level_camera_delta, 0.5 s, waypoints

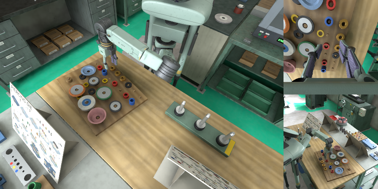R -161 676 685, 0 100 0, 66 0 75, 52. Base. Camera 835, 4 82 57, 100 -5 0

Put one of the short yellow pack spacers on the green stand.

R473539486500434500500 B500500500
